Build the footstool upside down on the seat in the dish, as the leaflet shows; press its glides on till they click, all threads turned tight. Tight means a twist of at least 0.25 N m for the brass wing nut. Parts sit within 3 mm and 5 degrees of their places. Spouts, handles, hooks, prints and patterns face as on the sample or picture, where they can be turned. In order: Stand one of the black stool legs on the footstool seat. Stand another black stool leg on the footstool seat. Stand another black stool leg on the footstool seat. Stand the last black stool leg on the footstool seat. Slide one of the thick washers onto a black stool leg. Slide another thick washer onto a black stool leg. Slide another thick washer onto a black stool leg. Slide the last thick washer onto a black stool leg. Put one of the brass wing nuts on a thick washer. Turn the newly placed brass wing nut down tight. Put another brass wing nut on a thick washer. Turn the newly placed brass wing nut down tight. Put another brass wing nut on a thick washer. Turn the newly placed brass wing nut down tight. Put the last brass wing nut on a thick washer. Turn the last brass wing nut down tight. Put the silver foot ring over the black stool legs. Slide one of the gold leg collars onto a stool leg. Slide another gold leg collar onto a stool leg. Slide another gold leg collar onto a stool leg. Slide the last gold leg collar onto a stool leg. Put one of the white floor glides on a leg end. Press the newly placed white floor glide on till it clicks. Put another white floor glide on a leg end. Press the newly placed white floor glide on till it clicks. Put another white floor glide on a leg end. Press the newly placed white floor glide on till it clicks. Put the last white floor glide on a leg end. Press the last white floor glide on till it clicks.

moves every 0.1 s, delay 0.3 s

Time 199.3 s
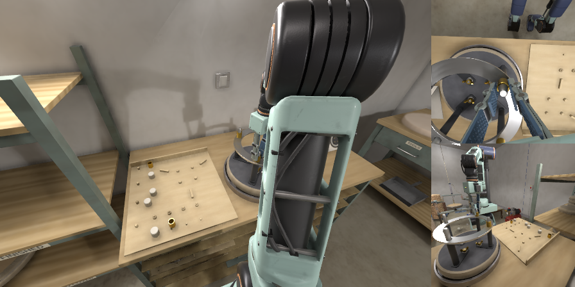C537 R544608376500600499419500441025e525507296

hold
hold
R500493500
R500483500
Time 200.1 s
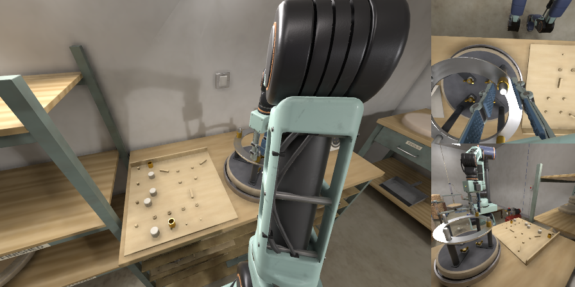C537 R544605376500600500419500441038e525506294

R460494477
R453509475499501500500
R450521475
R451527476499502501500
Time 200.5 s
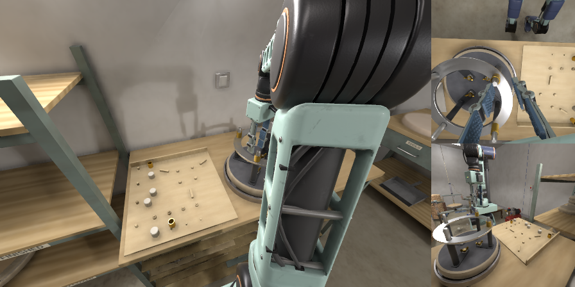C537 R539595373500600500419500441041e524504287

R453531477500503501500
R454534477500504501500
R455535478500504500500
R455535478500504500500
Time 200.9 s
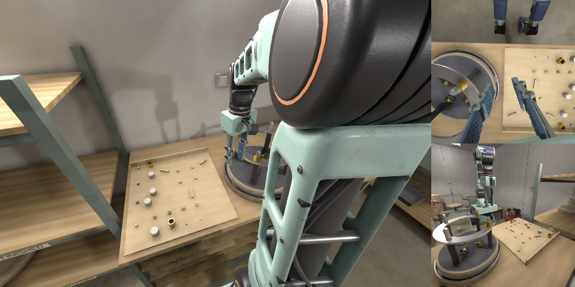C537 R516602361501600499418500442042e522503278

R456535479500504501500
R455536478500504501500
R455536478500504501500
R456535479500504501500
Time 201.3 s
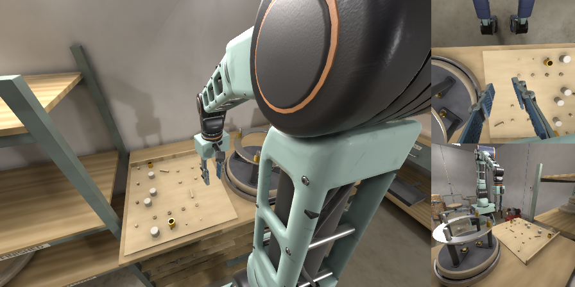C537 R496617352501600500415501447042e519503279

R457534479500503501500
R460532480500502501500
R466527483500502501500
R473522487500502501500
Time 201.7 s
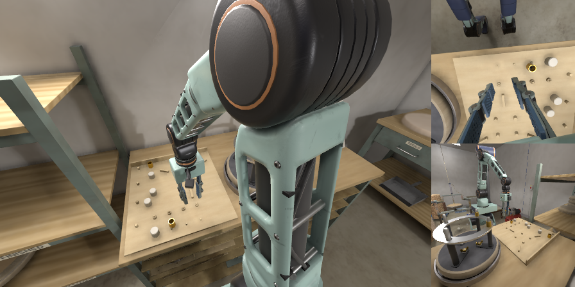C537 R477632342501600500412501453042e512505286

R480516490
R487510494
R493505497
R498502499
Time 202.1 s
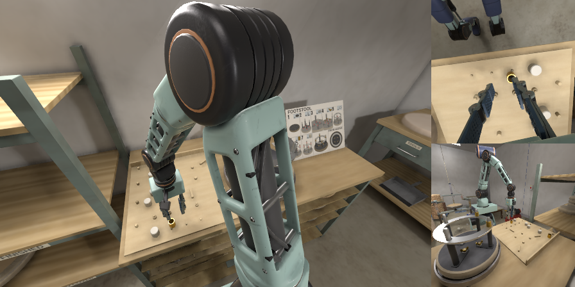C537 R461645335501600500410501456042e502509293

hold
hold
hold
R500507502e493503503
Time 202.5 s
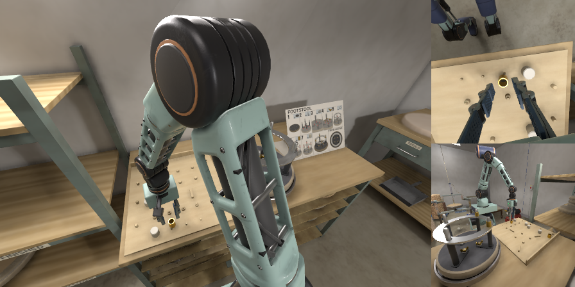C537 R458648333500600500410500456042e499510294

R499515503
R498519502
R500518501
R500514500500501500500
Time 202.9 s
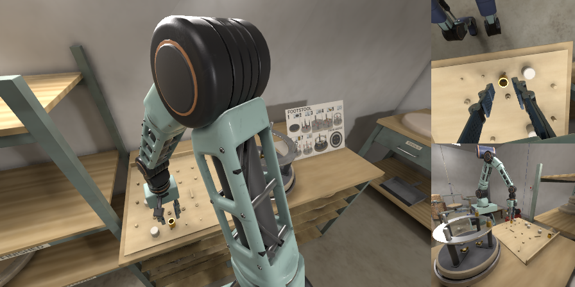C537 R458649333500600500410500456042e498511295

R500510500
R500505500500500500500
hold
hold
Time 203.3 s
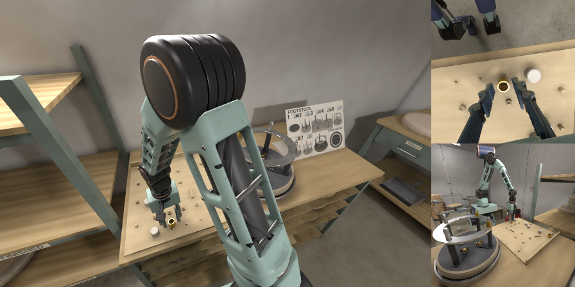C537 R457657334500600500410500456042e494514299

R500499500500500500460
R500499500500500500460
R500500500500500500460
hold
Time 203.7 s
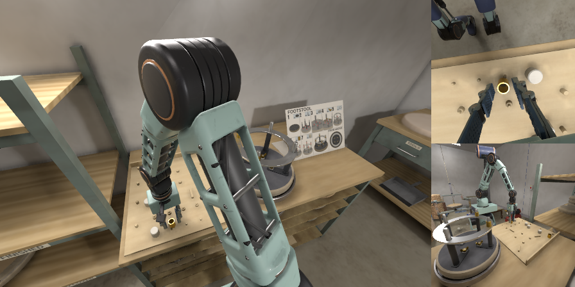C537 R458658334500600500410500456042e493514300

hold
hold
hold
hold
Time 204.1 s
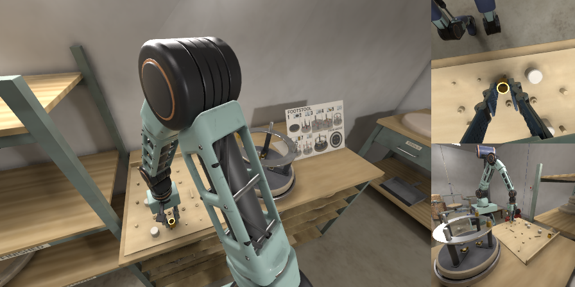C537 R458658334500600500410500456025e493514300

R502490501
R507479503
R519470508
R533466512
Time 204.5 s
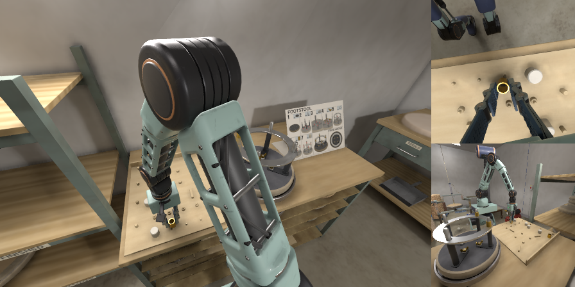C537 R458658334501600500410500456025e493514300

R543465514
R549467514
R552468514
R553469513
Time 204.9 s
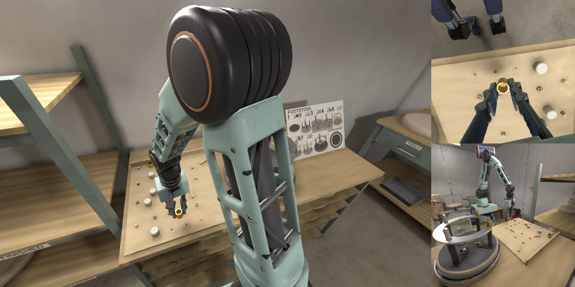C537 R466646337500600500410500456025e503509293

R553470513
R552472514
R554472516
R554473517
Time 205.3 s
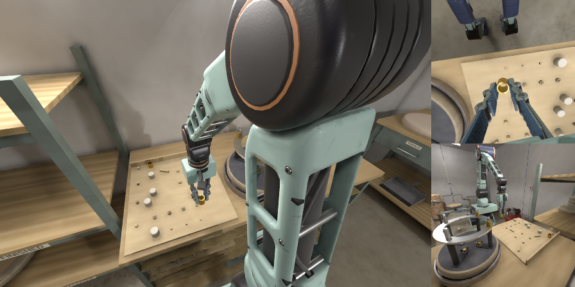C537 R490630343499600500410499456025e516504282

R552473519
R553474521
R553476522
R553477523
